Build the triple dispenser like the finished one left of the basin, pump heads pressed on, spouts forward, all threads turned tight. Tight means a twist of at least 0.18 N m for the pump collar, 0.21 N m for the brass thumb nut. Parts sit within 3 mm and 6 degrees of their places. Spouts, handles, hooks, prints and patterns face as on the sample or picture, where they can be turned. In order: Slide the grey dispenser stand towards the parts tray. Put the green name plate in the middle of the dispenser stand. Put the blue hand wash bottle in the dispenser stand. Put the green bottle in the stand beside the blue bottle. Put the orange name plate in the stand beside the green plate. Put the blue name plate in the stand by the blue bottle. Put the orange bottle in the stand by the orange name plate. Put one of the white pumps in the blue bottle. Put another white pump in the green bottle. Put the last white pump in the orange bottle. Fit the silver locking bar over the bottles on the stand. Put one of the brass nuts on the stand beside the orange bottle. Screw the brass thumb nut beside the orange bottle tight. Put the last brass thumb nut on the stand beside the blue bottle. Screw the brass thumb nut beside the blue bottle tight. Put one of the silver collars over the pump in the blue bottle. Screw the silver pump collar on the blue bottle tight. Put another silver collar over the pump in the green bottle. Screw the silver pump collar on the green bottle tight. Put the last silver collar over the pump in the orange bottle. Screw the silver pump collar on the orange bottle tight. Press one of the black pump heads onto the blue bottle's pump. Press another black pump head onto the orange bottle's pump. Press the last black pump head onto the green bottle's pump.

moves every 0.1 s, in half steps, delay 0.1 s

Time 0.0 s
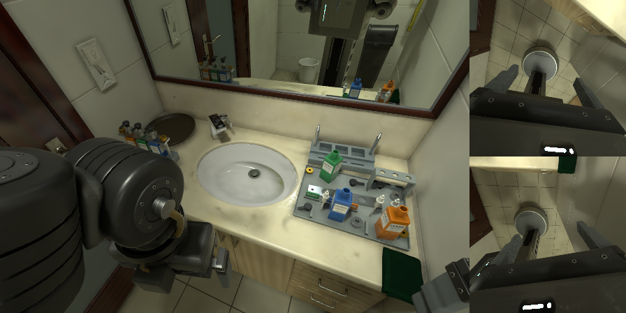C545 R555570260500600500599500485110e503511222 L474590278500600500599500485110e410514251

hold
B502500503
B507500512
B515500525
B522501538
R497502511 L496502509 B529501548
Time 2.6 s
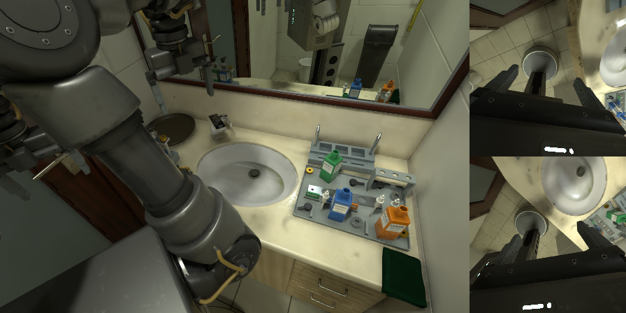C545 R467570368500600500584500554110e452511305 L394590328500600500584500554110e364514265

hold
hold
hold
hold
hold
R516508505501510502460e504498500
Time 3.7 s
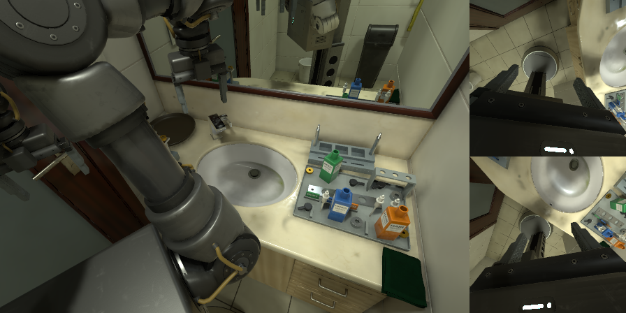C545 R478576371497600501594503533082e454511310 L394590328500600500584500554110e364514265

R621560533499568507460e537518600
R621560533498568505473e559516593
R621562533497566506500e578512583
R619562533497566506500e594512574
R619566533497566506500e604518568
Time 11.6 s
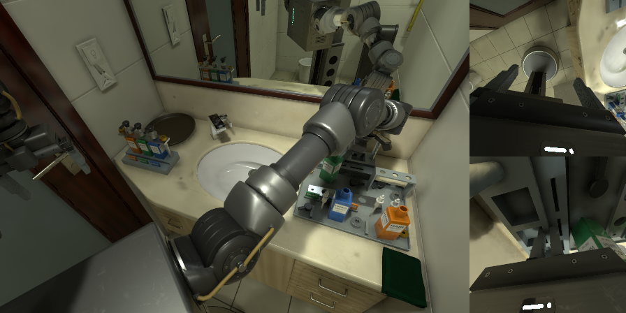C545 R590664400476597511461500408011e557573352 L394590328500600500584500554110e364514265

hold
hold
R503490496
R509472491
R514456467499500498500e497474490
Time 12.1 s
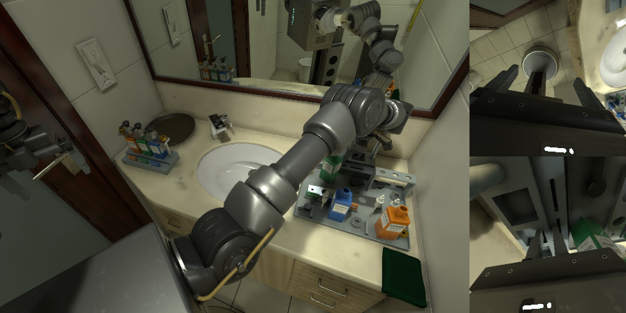C545 R591663400476597511461500408020e557572352 L394590328500600500584500554110e364514265

R516450438497500495500e485460497
R502460408495500491500
R475478388493500488500
R445488384492502486500
R421492395491502484500
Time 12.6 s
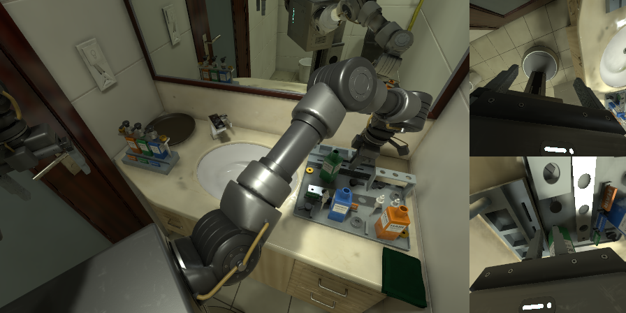C545 R590654380483598508461500408020e548560354 L394590328500600500584500554110e365514265

R399492421491500484500e376458562
R383494446492500486500e367464557
R377496468493500488500e367474549
R378498478491500489500e366482540
R404506487492500490500
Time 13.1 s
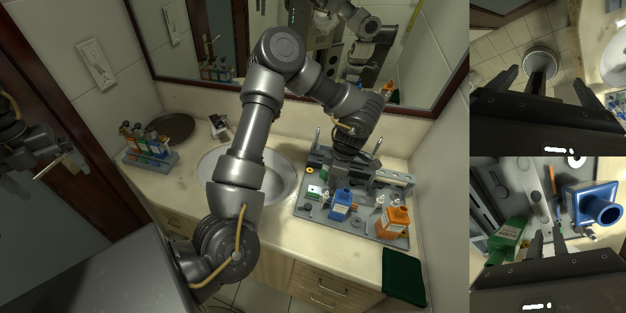C545 R563652364496600503459501409020e517549369 L394590328500600500584500554110e365514265

R439518493
R470524496497500499500
R492520498
R499512498
R499506498
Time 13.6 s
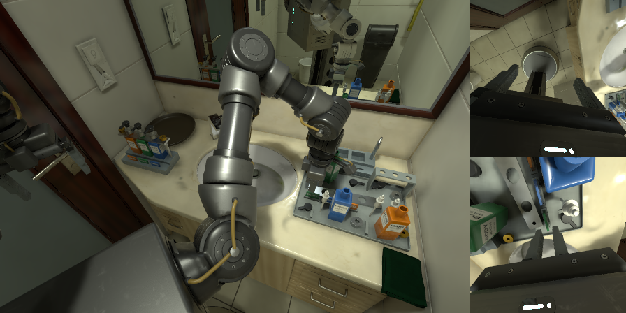C545 R552656363500600500459500409020e502550373 L394590328500600500584500554110e365514265

R497502499
hold
hold
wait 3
R498498501
hold
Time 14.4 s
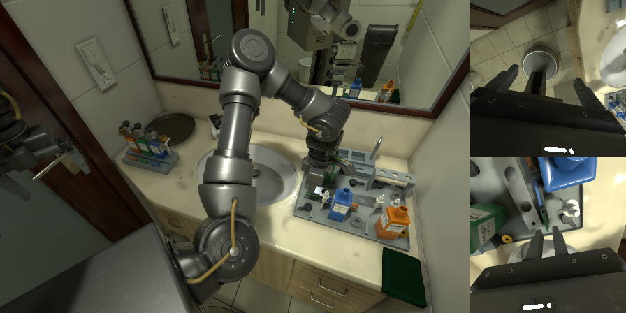C545 R552657363500600500459500409020e503551374 L394590328500600500584500554110e364514265

hold
R500502500
R501514502
R502528503
R499540503
R499544503
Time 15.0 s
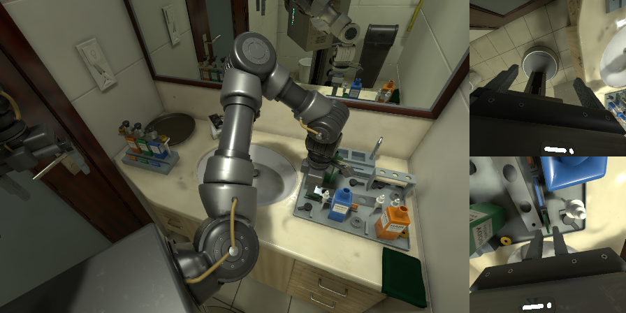C545 R552660363500600500459500409020e504553375 L394590328500600500584500554110e364514265

R500536500
R500524500
hold
hold
hold
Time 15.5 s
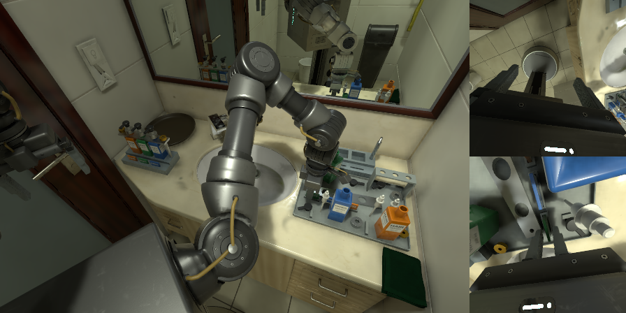C545 R552667364500600500459500409020e506559377 L394590328500600500584500554110e364514265

R500500500500498500480
hold
hold
hold
hold
hold
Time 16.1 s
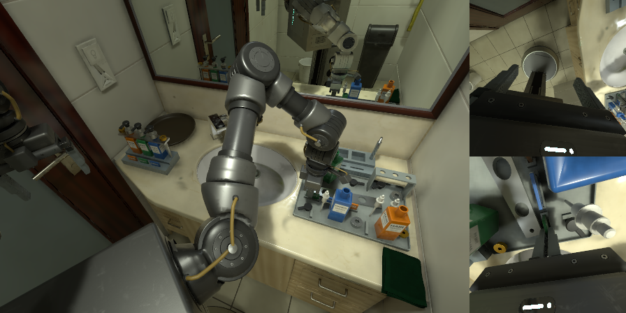C545 R552667364499600500460500408004e506559377 L394590328500600500584500554110e365514265

R499492498
R499478498500502500500
R500462500502516499500
R504448503500540500500
R509430509500564500500e485446474
R521414518500582500500e489436463
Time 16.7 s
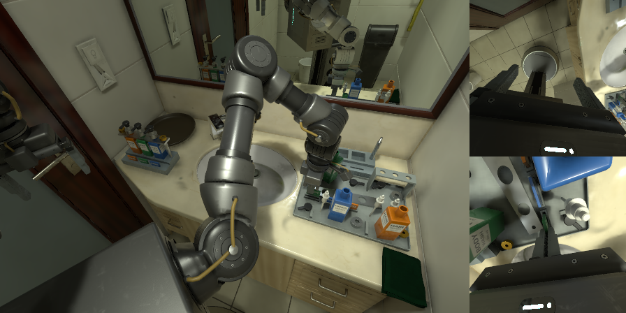C545 R552661364500600500449500414004e504554375 L394590328500600500584500554110e365514265

R532414525500592500500e498440460
R539426529498602501500e511452462
R546434534498604501500e523458462
R555434542499604498500e534458458
R561426548499606498500
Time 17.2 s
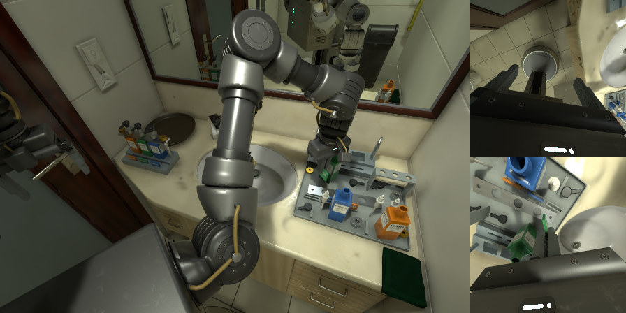C545 R560641370499600500403499477004e505540366 L394590328500600500584500554110e365514265

R561422548502606499500
R561422548502606499500
R563424547500606500500
R561430548499606498500
R556444544499606498500
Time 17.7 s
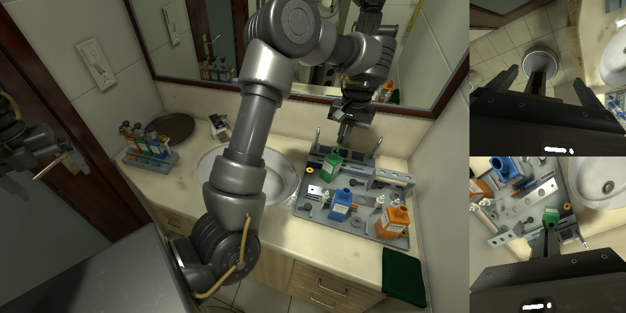C545 R576621383500600500423500564004e519531352 L394590328500600500584500554110e364514265

R550468541502604499500
R545502537502598499500
R537548530500584500500
R522596520500562500500
R510626510499544498500
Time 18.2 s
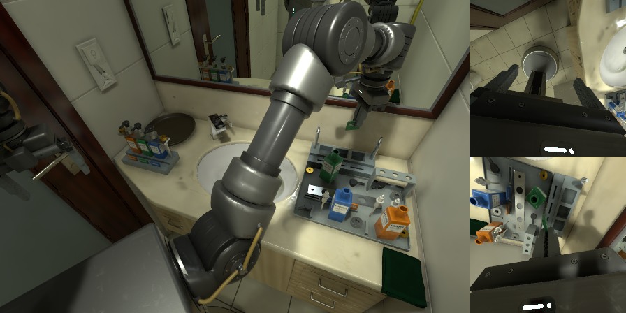C545 R588617392499600500499500600004e534536346 L394590328500600500584500554110e364514265

R504636503499536498500
R499624498502532499500
R499608498502528499500
R499584498502522499500
R499558498500516500500
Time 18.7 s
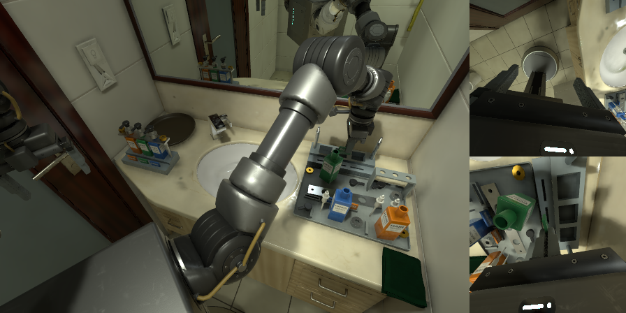C545 R590649394500600500532500595004e541549354 L394590328500600500584500554110e364514265

R499534498
R498518501
R498508501
R500504500
hold
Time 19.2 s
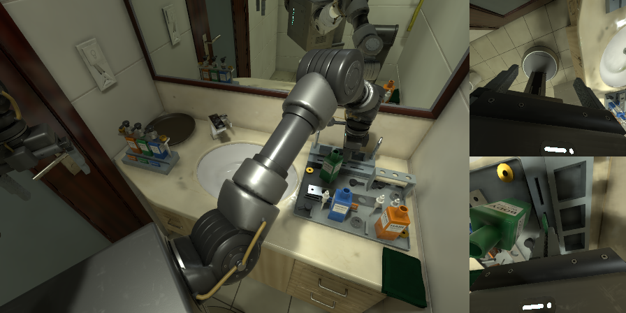C545 R590658394500600500539500592004e543555356 L394590328500600500584500554110e364514265

hold
R499500498
hold
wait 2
R500502500
R500504500
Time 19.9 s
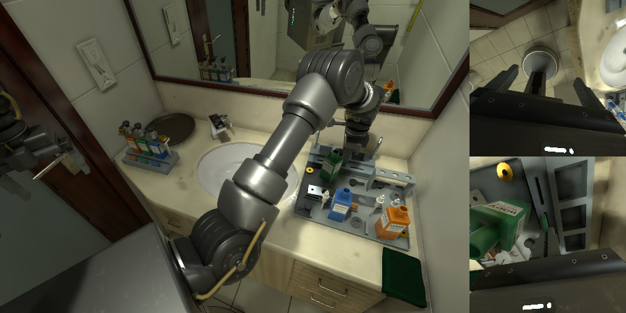C545 R590659393500600500539500592004e543555356 L394590328500600500584500554110e364514265

R500508500
R500510500
R500510500
R500510500
R499510498
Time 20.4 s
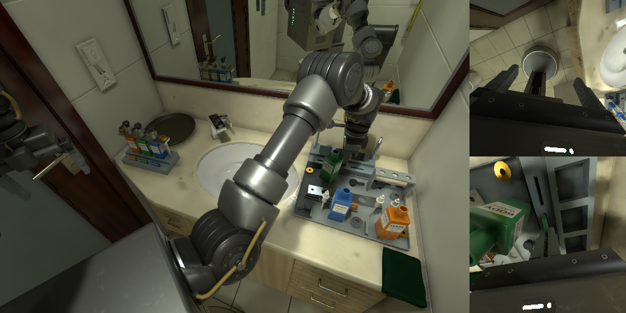C545 R590661393500600500539500592004e543556357 L394590328500600500584500554110e364514265

R499510498
R500510500e507504496
R500510500
R500508500
hold
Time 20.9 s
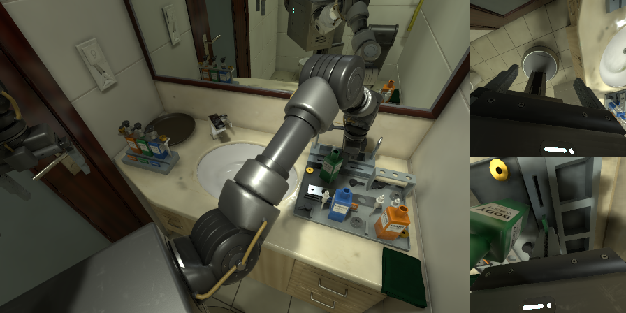C545 R590663393500600500538500592004e545558357 L394590328500600500584500554110e364514265

R499502498
hold
hold
R500502500500502500510
hold
hold
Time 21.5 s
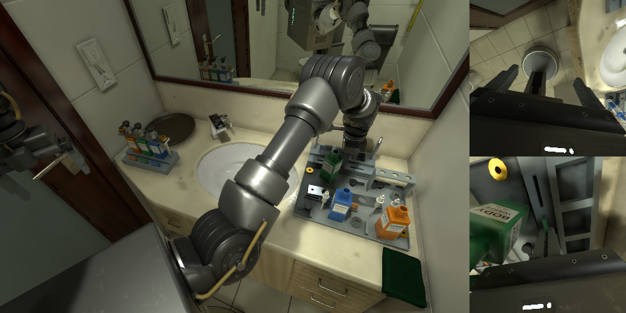C545 R590664393500600500539500592004e545558357 L394590328500600500584500554110e364514265

hold
R500490500
R499470498500498500500
R496438497500496500500
R496406493500492500500
